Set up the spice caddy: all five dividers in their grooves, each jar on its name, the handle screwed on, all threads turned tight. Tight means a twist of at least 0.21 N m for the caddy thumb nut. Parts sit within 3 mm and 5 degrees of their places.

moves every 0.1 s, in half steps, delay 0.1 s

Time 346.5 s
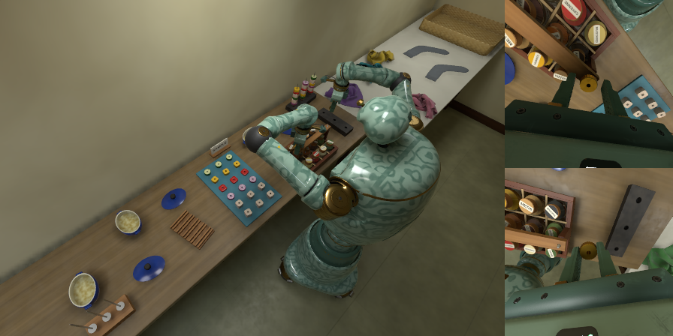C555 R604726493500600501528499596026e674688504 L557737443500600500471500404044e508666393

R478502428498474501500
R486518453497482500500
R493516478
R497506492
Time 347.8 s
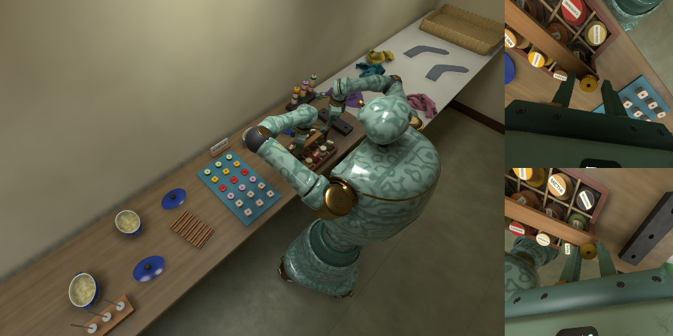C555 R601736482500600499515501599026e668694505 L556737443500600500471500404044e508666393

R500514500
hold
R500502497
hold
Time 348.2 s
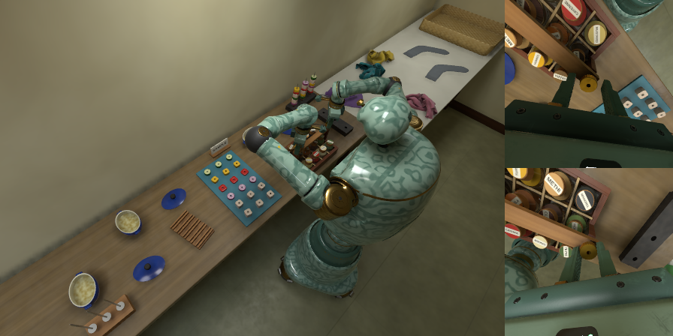C555 R601739482500600499515501599026e669696504 L556737443500600500471500404044e508666393

hold
R500498497500512500500 L500500500502514499460
R500498497500532500500 L497500500502534499460e493524501
R500498497500564500500 L497500500500564500474
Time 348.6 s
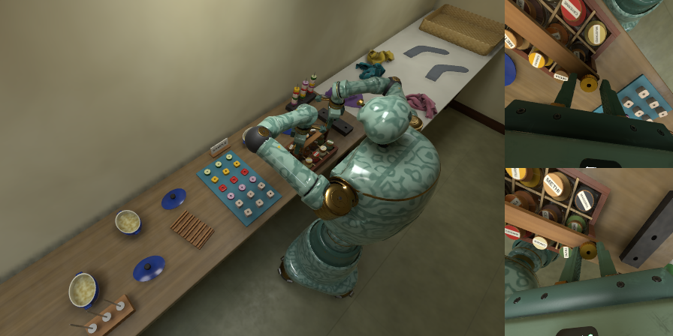C555 R601739482500600500519500598026e669696504 L556737443500600500467500406026e507667393

R502498499500594500500 L500500500502592499500
R502498499500606500500 L500500500502606499500
R502498499500608500500 L500500500502608499500e491550502
R502498499500608500500 L500500500502608499500
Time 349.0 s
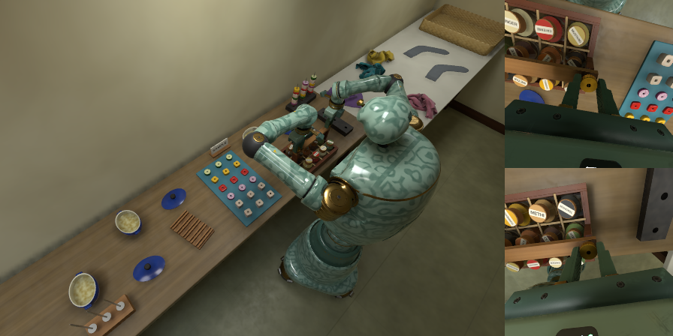C555 R601739482500600500573500569026e669692505 L556737443500600500418500443026e505674393

R503498500500608500500 L501500502502606499500
R503498500500610500500 L501498502502608499500e497548502
R503498500500610500500 L501498502502608499500
R503498500499608498500 L501498502500606497500
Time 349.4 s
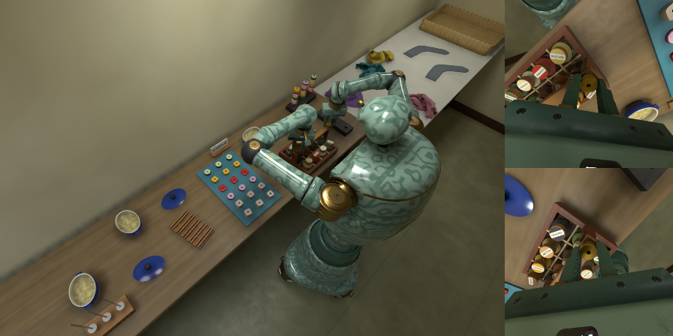C555 R600739481500600500600500493026e669687505 L556737443500600500402500522026e504684393

R504498499499610498500 L503498500500608497500e501548502
R504498499500608500500 L503498500502608499500
R504498499499608498500 L503498500502608499500e508546504
R504498499499610498500 L503496500500608500500
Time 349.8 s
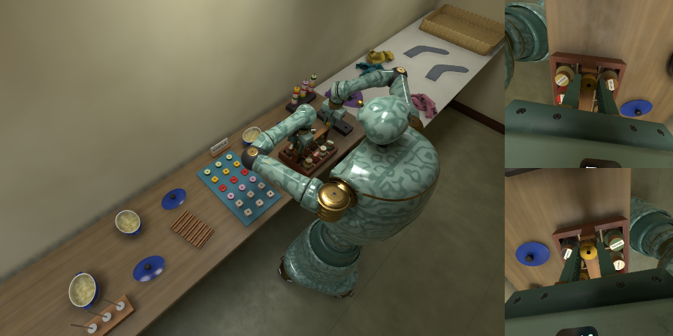C555 R600739482500600500563500422026e670683504 L556737443500600500450500586026e504694394

R506498498499610498500 L503496500502606499500e511544504
R505498496499608498500 L504496499500608497500
R505498496497608500500 L504496499500608500500e508524504
R505498496497608500500 L504496499500606500500e504508502
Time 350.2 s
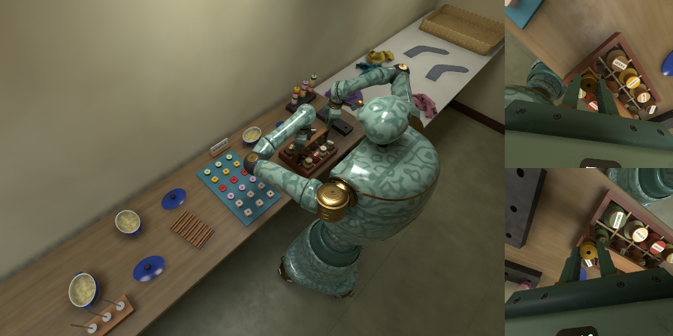C555 R600739482500600500474500403026e670677504 L556737443500600499539501592026e507704395

R503498495497608500500 L504496499500608500500e501500502
R503498495497608500500 L503496498502608499500e500496500
R501498494497610500500 L503496498500608497500e496492498
R501498494497610500500 L503496498500608500500
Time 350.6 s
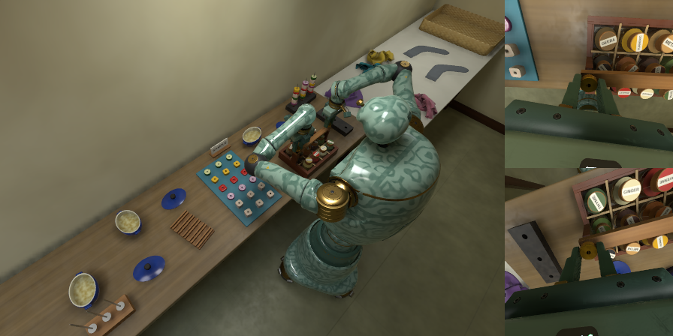C555 R601739482500600500417500444026e670674503 L556738443500600500590501544026e507704395

R499498493498600501500 L503496498500608500500e501502502
R499498493498562501500 L503496498499608498500e500494500
L503496498499608498500e497492500
R499498493498504501500 L502496499500608497500e500500500
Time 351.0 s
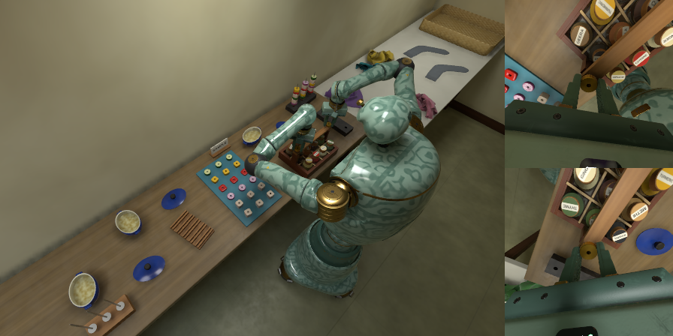C555 R601739482500600500401500510026e669670502 L556738443499600500589501454026e507704395

L502496499500600497500e501504502
L502496499500562500500
hold
hold
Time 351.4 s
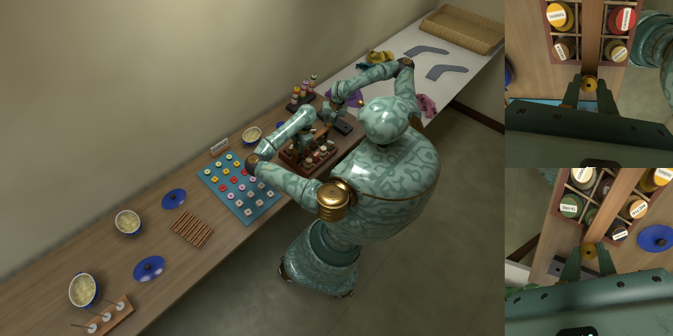C555 R601739482500600500401500511026e669670502 L556738443499600500550500413026e507705395

L502496499500500500500
R499498493498496501515 L502496499500498500515
R499498493498486501500 L502496499500486500500
R498498494500468500500 L500498497500468500500
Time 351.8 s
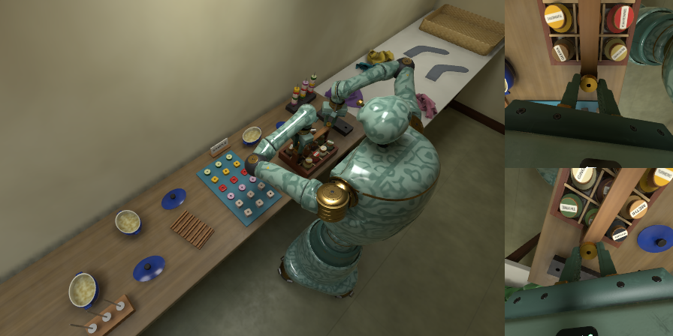C555 R601739482500600500401500510031e670670502 L556737443499600500549500413042e507705395

R499498498500438500500 L500500497500438500500
R500500500500410500500 L500500500500410500500
R503500500500398500500 L500498500500398500500
R502498499500394500500 L499498498500396500500e495464497
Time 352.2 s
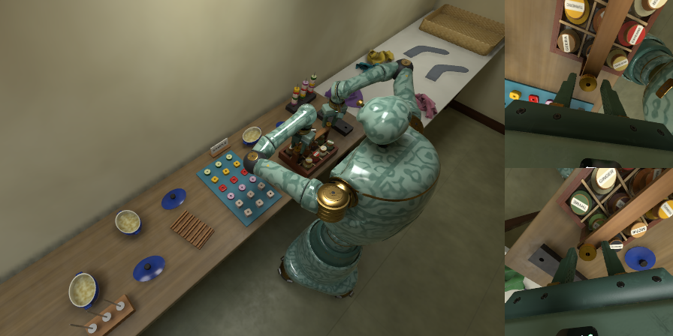C555 R601739482500600499406500466041e669673503 L556737443499600500582501443041e506699395

R500498500500394500500 L499500498500396500500
R500500500500394500500 L502500499500396500500
R502500499500396500500 L502500499500396500500
R502500499500396500500 L499498498500398500500
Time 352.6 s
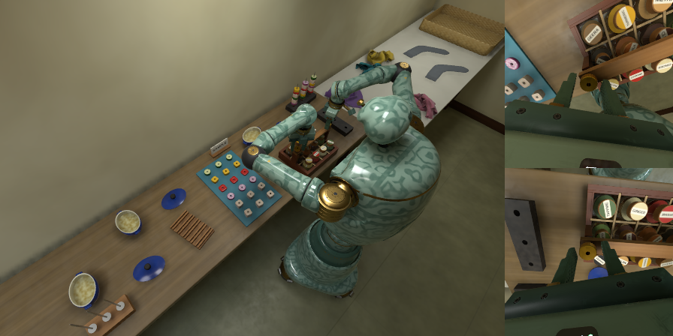C555 R601739482501600499469499405041e670678504 L556737443500600500596500529041e504688394

R502500499500396500500 L499498498500398500500
R500500500501396502500 L499498498500396500500
R500498500501394502500 L500500500498396501500
R502498499500394500500 L502500499498396501500
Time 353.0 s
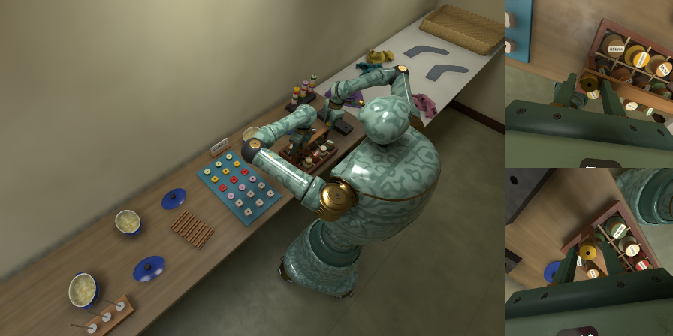C555 R601739482501600499537499407041e670681504 L556737443500600500555500583041e504681393

R502500499500396500500 L500498497500396500500
R500500500500396500500 L500498497500398500500
R500500500501394502500 L499500498498396501500
R500500500501396502500 L500500500498396501500
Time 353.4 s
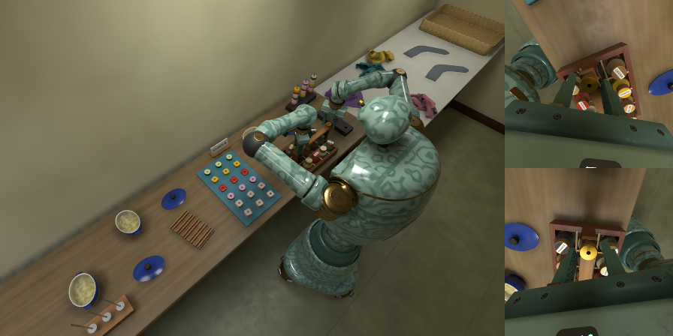C555 R601739482501600499596499472041e670687505 L556737443501600500469500595041e507669393

R502500499500396500500 L502498499501396502500
R502498499500394500500 L499498498501398502500
R500498500501394502500 L499498498500398500500
R500500500501396502500 L499498498498396501500
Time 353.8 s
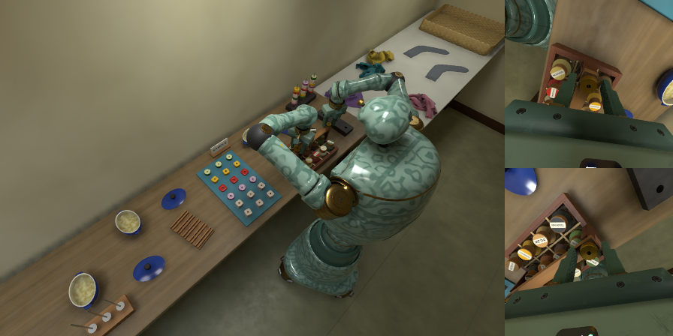C555 R601739482500600500586500550041e669691504 L556737443500600500411500545041e510659392

R502500499500396500500 L500500500498396501500
R502498499500396500500 L500500500500404500500
R499498498501394502500 L500498497500440500500
R499500498501394502500 L500498497500480500500
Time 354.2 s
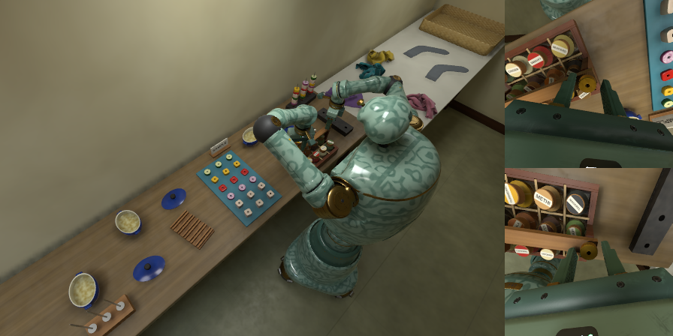C555 R601739482500600500534500594041e669695504 L556737443500600500402500479041e515652393

R500500500500396500500
R502500499500404500500
R502500499500440500500
R502500499502480499500
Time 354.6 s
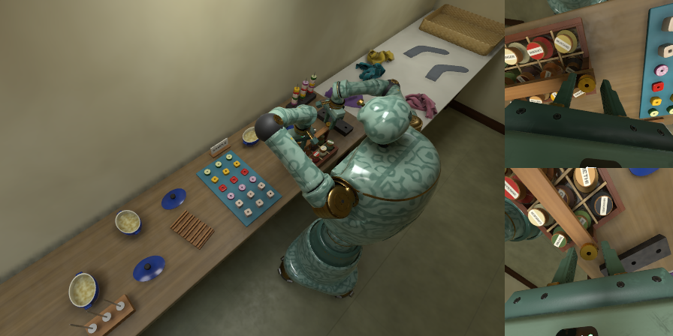C555 R601739482499600499457500590041e669700504 L556737443500600500405500470041e515651392

R500498500
R500498500500500500500
hold
hold
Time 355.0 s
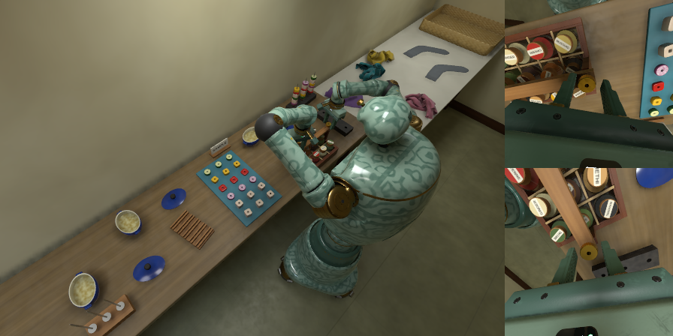C555 R601739482500600500449500586041e668700504 L556737443500600500405500470041e515651392

R500500497500514500460 L504500502500512500460
R500500497500532500500 L505500503500532500500
R500498500500564500500 L502500503500562500500
R500498500500592500500 L502500503502586499500
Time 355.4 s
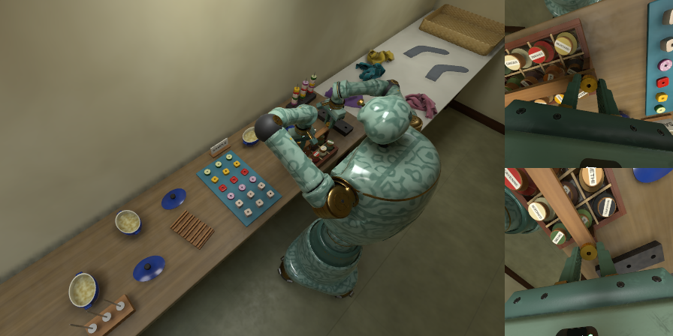C555 R601739482500600500465500594026e669698504 L557737443500600500401500487027e514655393

R499498498500602500500 L502500503502598499500
R499498498500604500500 L502500503502602499500
R499498498500604500500 L502500503500602497500
R500498497500606500500 L505498503500602497500
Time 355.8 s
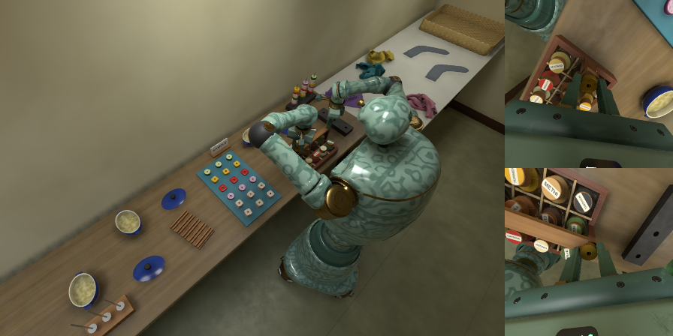C555 R601739482500600500541500591026e669693504 L556737443500600500418500557027e509664393

R500498497500606500500 L505498503500602497500
R500498497500606500500 L505498503500602497500
R500498497500604500500 L505498503500600497500
R500498497500604500500 L505498503500600497500
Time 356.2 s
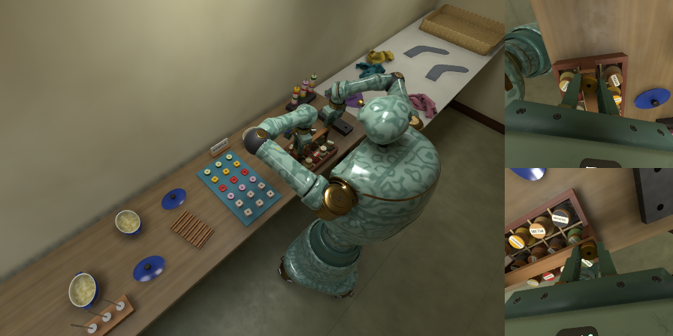C555 R601739482501600500594499533026e670688505 L556737443499600499481500598027e506673393

R500498497500606500500 L507498502499602496500
R500498497500606500500 L507498502499602496500
R500498497498606501500 L507498502500602497500e495550504
R500498497498606501500 L507496502500602497500
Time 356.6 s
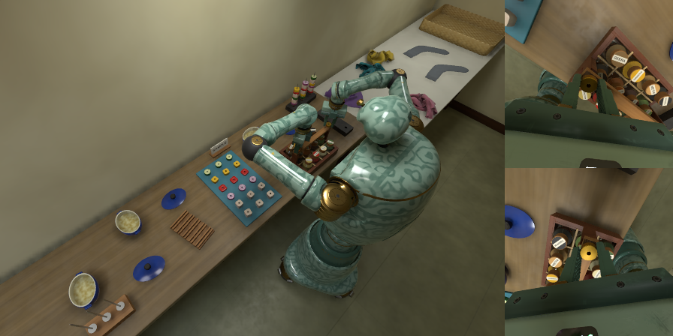C555 R601739482501600500593499464026e670685504 L556737443499600499546501589027e505679394

R500498497500604500500 L507496502500602497500
R500498497500604500500 L507496502500602497500
R500498497498606501500 L507496502502602496500
R500498497498606501500 L507496502502602496500
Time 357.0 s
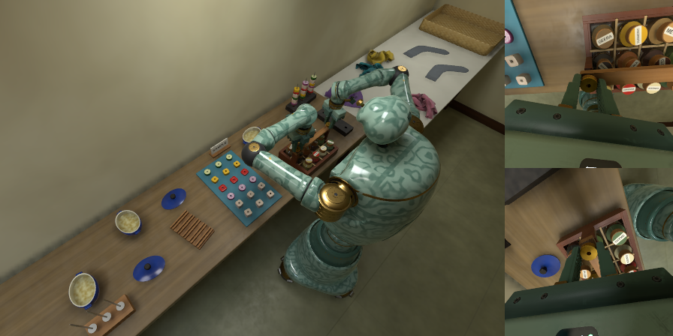C555 R601739482501600500539499408026e670681504 L556738443499600499595502532027e505688394

R499498496498604501500 L507496502502602499500e509550505
R499498496498604501500 L507496502502602499500
R499498496498606501500 L507494502502602496500
R499498496498604501500 L508494504502594496500
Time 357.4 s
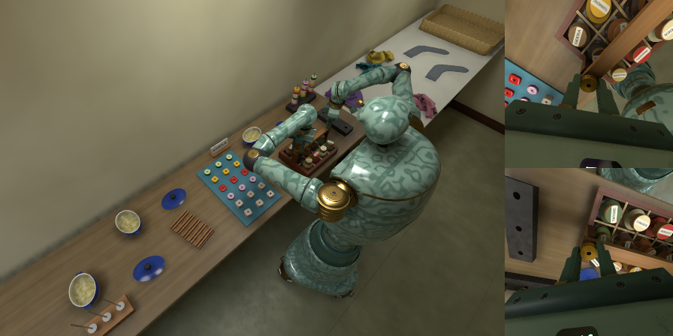C555 R601739482500600500461500408026e670677504 L556738443498600499590501457027e506698395

R498498497498604501500 L507494505500560497500
R498496497498604501500
R498496497498606501500 L505494503503504498500
R498496497498598501500
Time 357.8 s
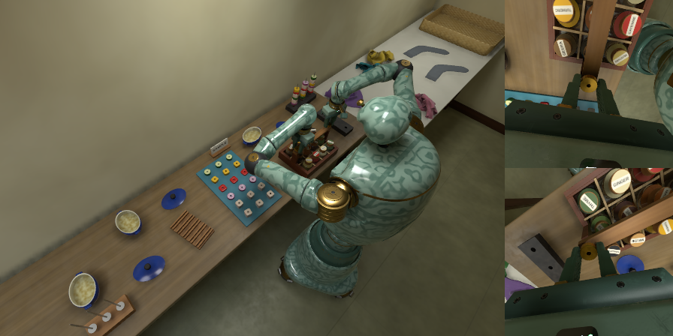C555 R601739482500600500403500474026e669671503 L556738443499600499563500422027e507703395

R498496497498560501500
R499496496498522501500
hold
hold
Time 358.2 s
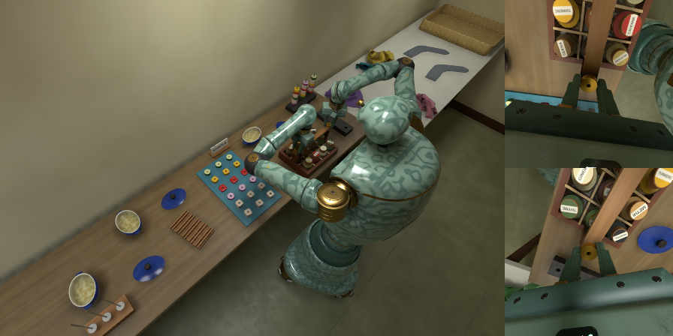C555 R601739482500600500401500512026e669670502 L556738443499600499562500422027e507703395

R498496497498484501515 L505494503502486499514
R498496497498466501500 L505494503502468499500
R502498499500436500500 L504496502502438499500
R502500499500408500500 L502500499500408500500e493472498
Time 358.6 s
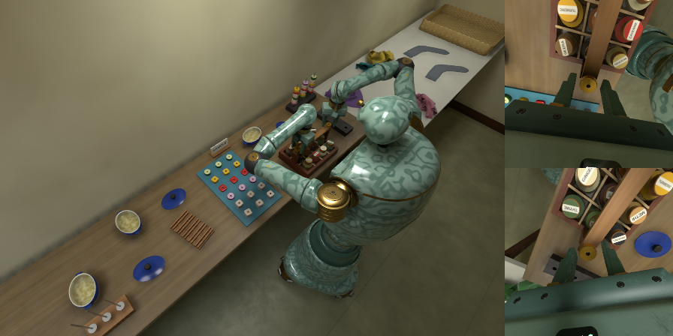C555 R601739481500600499400500500041e669670502 L556737443499600500571500430041e507701395

R499500498500394500500 L499500498500396500500
R500500500500394500500 L499500498500394500500
R503500500500394500500 L502498499500394500500
R502500499498394501500 L502498499500394500500
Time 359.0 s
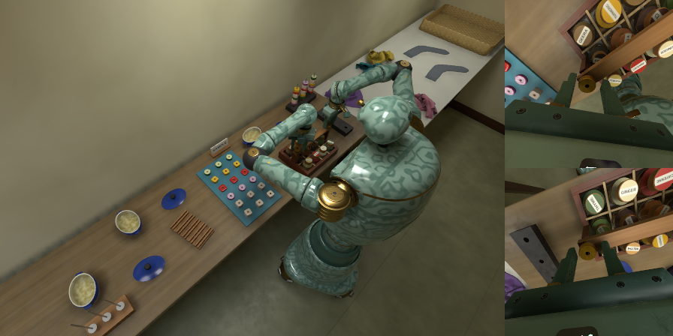C555 R601739482501600499427500431041e669675503 L556737443500600499600500497041e505693395

R502498499498394501500 L500498497500394500500
R500498500501392502500 L499500498500392500500
R500500500501392502500 L500500500498394501500
R502500499500394500500 L500498500498394501500
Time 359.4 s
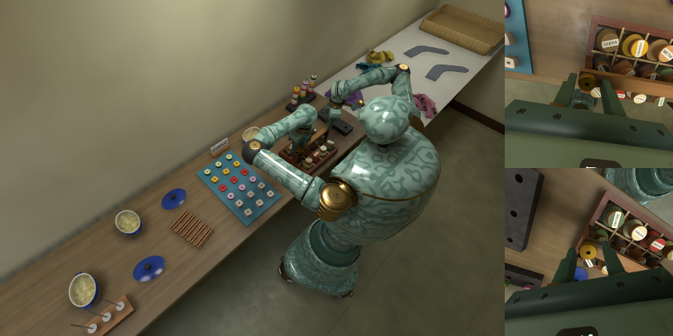C555 R601739482500600499511499401041e670680504 L557737443500600500563500578041e505681394

R502500499500394500500 L502498499500394500500e502464496
R500498500501394502500 L500500497500396500500
R500498500501394502500 L499500498498394501500
R502500499501394502500 L499498498498394501500
